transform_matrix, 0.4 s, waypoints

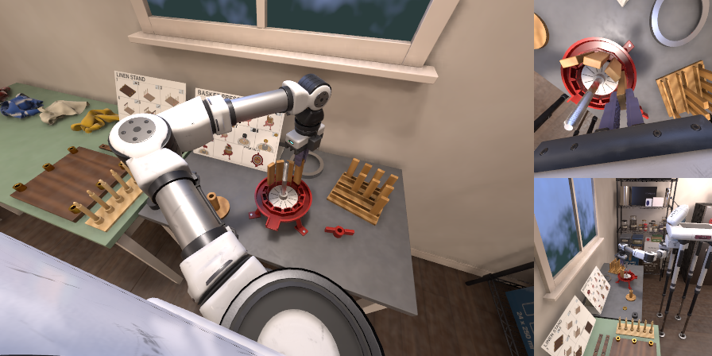R 699 73 240, 0 0 -100, 87 -50 0, 11. Base. Camera 242 26 692, 60 21 -77, 33 -94 0
matrix: 0.499 0.866 0.002 0.699 0.866 -0.499 -0.002 0.073 -0.001 0.003 -1.000 0.240; gripper: 0.011
base: 0.000 0.000 0.000

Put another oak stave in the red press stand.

matrix: 0.499 0.867 0.004 0.699 0.867 -0.499 -0.001 0.072 0.001 0.004 -1.000 0.235; gripper: 0.000
